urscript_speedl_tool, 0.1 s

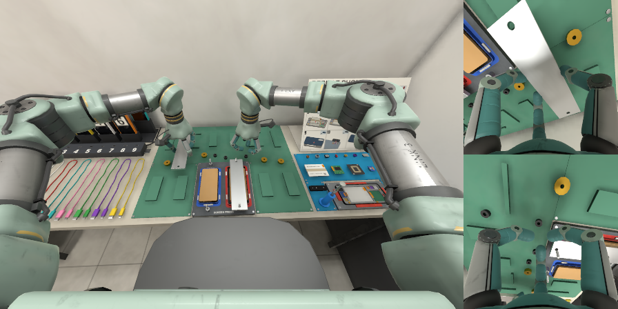R 61 466 445, 0 100 0, -32 0 -95, 23, tips 0 -20 132, 17 10 133, -17 10 133. L -190 459 436, 0 100 1, -100 0 -4, 53, tips 0 43 147, 23 -20 144, -23 -20 144. Base. Head 0 48. Camera 521, 0 75 67, 100 0 0

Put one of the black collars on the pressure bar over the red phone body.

speedl(in_tool([0.000, 0.000, 0.024, 0.00, 0.00, 0.00]), a=5) # right
rq_move(213) # right
set_thumb([0.000, 0.000, 0.000]) # right
set_index([0.000, 0.000, 0.000]) # right
set_middle([0.000, 0.000, 0.000]) # right
speedl(in_tool([0.181, -0.143, -0.039, 0.00, 0.00, 0.00]), a=5) # left
rq_move(187) # left
set_thumb([0.000, 0.000, 0.000]) # left
set_index([0.000, 0.000, 0.000]) # left
set_middle([0.000, 0.000, 0.000]) # left
set_base([0.000, 0.000, 0.00])
set_head([0.00, 0.00])
